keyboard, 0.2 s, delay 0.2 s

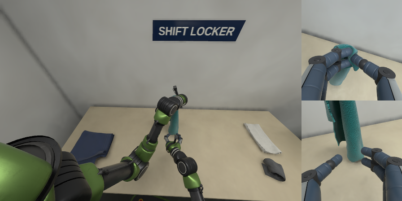R 161 670 368, 22 40 89, 97 -1 -24, 35, tips 0 -27 146, 12 26 147, -12 26 147. L 177 446 517, 14 57 81, 96 -28 3, 0, tips 0 6 142, 12 -8 144, -12 -8 144. Base. Head 15 42. Camera 1670, 0 67 74, 100 0 0

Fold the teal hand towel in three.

R> x1
